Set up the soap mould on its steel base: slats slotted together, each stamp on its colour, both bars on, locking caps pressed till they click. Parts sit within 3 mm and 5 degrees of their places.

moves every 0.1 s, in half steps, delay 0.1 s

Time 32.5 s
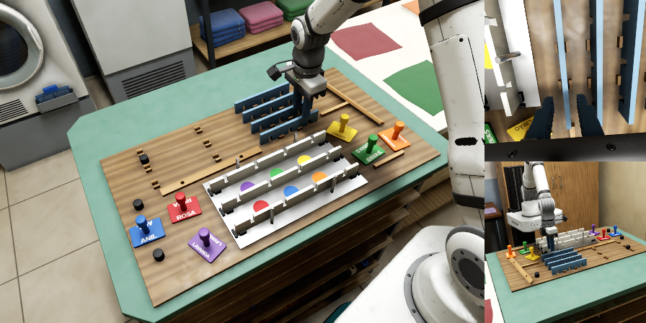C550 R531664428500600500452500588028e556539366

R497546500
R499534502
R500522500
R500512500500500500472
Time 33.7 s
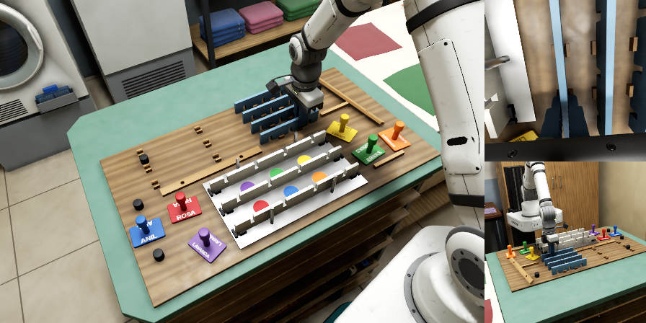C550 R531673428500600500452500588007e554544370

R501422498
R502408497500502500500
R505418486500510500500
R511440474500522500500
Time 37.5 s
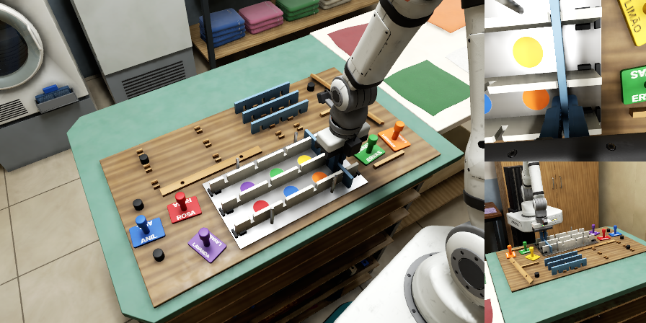C550 R548672387500600500588500548007e561527352

hold
hold
hold
hold
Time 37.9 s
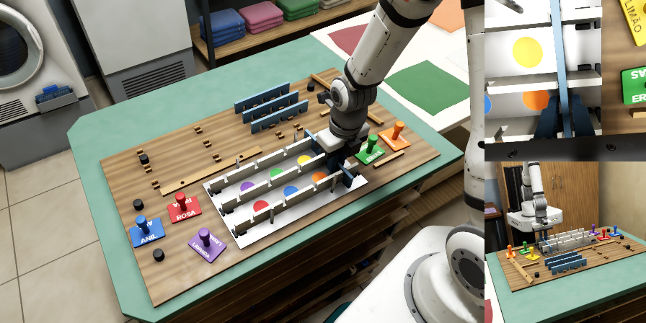C550 R548672387500600500588500548020e561527352

R501498498
R500492500
R500464500
R499436502500502500506
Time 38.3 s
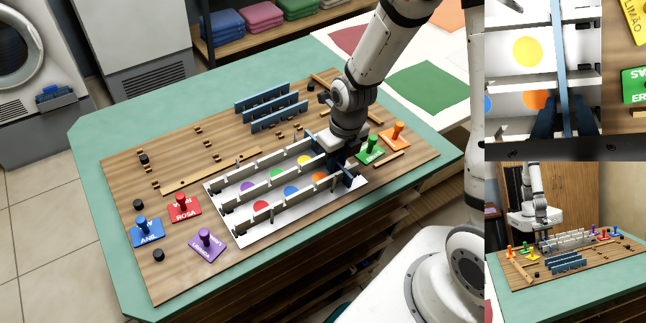C550 R548672387500600500588500548022e561527351

R491424509502508501500
R481430521500518500500
R468450539500534500500
R460472550500552500500
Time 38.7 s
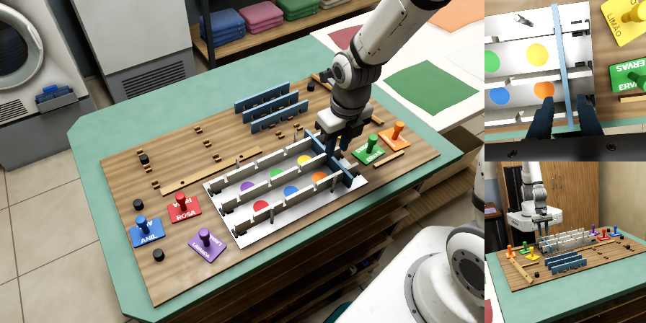C550 R546657389500600500591500542028e565520340

R451488559499562502500
R445496564499568502500
R443498567500570500500
R443500567500570500500
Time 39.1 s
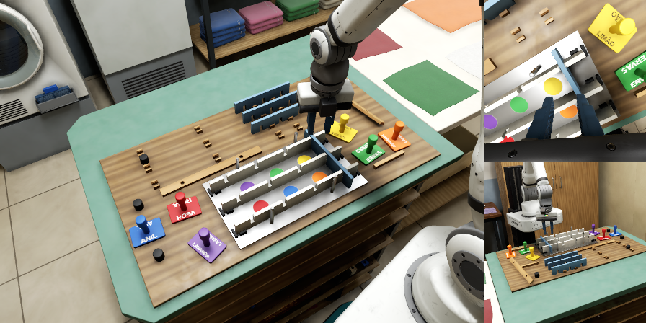C550 R536653401500600500600500499028e561524345

R444500566500570503500
R445500567500570503500
R444500566502570501500
R445504564502570501500
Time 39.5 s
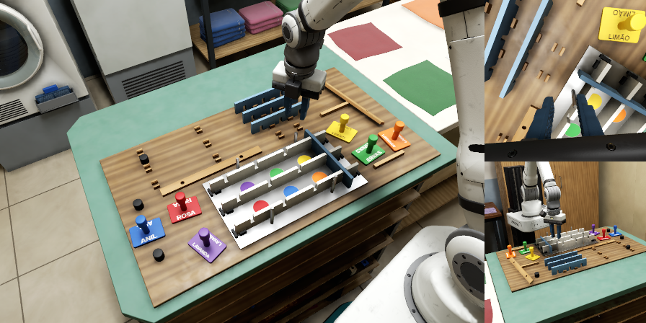C550 R524653415500600499586500449028e554531354

R451512556502562501500
R461522548500552500500
R471534534500536500500
R482544522502518501500
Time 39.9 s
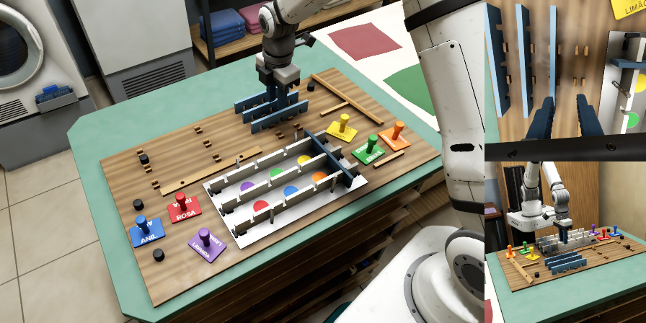C550 R514656428501600499555499416028e548539362

R490536510
R498524503
hold
hold
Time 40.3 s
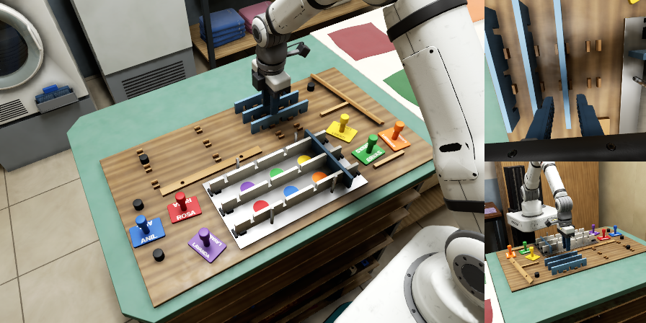C550 R511664431500600500548500412028e545545367

hold
R500500500
R500504500
R500522497
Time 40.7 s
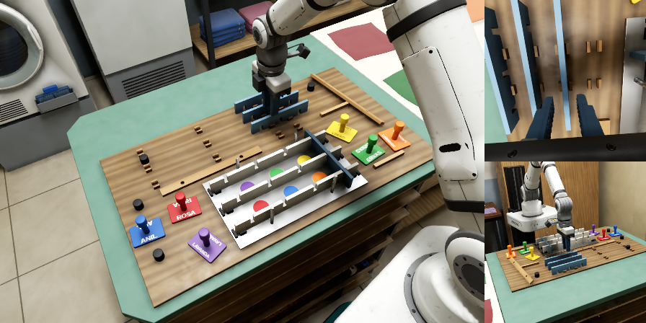C550 R511664431500600500548500412028e545545367

R500542497500502500500
R500546497
R500536500
R500522500
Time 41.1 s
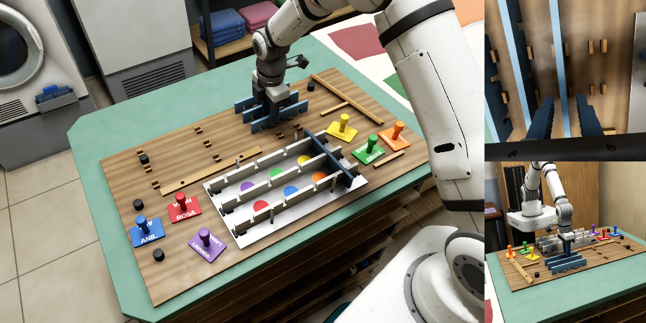C550 R511672430500600500547500412028e543549370

R500512500500500500472
hold
hold
hold
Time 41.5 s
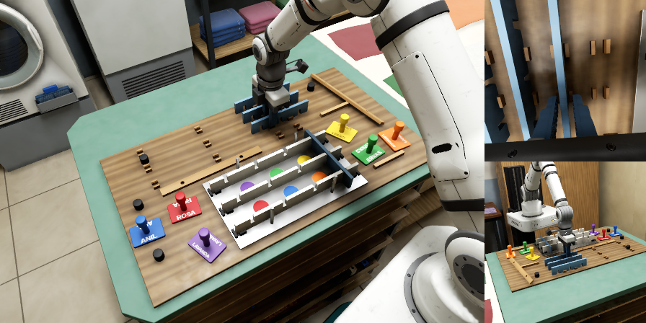C550 R511674430500600500547500412018e543550371

hold
R501500498
R501496498
R501476498
R501448498
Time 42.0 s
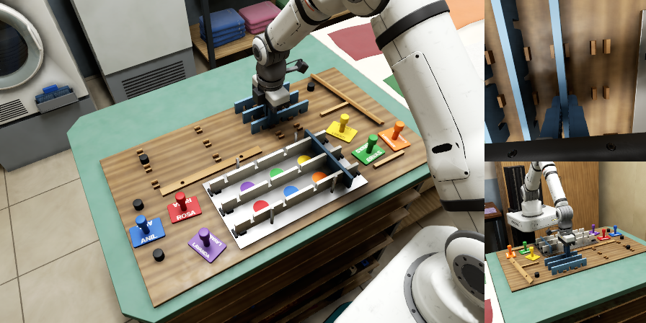C550 R511674430500600500547500412007e543550371

R501420498
R502406497500498500500
R506416485500490500500
R510436468500478500500
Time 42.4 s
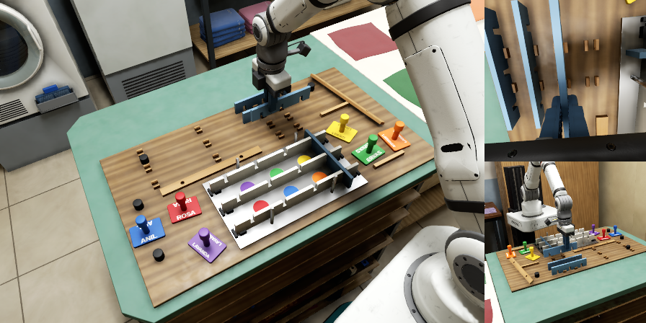C550 R511659430500600500548500412007e546542365

R517460451498462499500
R521476439498448499500
R524488431500440500500
R528494426500436500500
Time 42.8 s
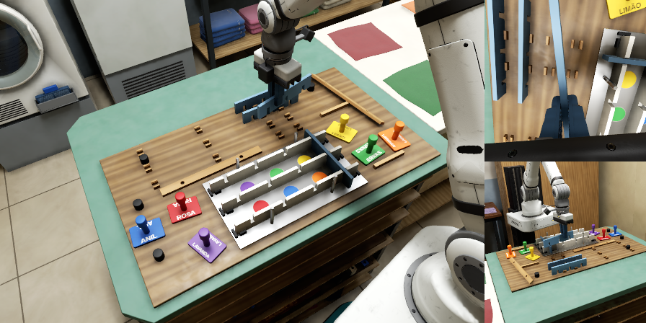C550 R514650422500600500565500424007e550533356

R528498422498434499500
R528500422500432497500
R527500424501432498500
R527500424498434499500
